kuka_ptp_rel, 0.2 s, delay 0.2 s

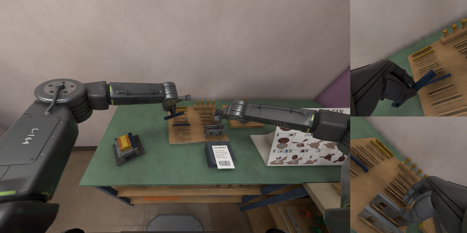R joints 92 54 -112 103 51 -48 65, 572 -237 967, 0 0 -100, 100 7 0, 14, tips 12 26 104, 19 53 105, 6 53 105, -9 33 55, -19 34 49. L joints 95 18 -106 88 66 -69 97, 581 7 1018, -11 -18 -98, -95 -27 16, 1, tips 13 -33 104, 19 -46 105, 5 -46 105, -8 -36 47, -18 -35 43. Torso joints 791. Base. Head 0 46. Camera 136 -1 1462, 69 0 -72, 0 -100 0

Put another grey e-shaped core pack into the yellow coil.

R: PTP_REL {A1 -0.98, A2 -0.61, A3 -0.53, A4 -1.04, A5 -1.23, A6 1.04, A7 0.98}
R: GRIP(14.2)
L: PTP_REL {A1 0.08, A2 -0.01, A3 0.05, A4 0.00, A5 0.09, A6 -0.07, A7 -0.05}
L: GRIP(0.0)
SET_torso({t1 -0.8})
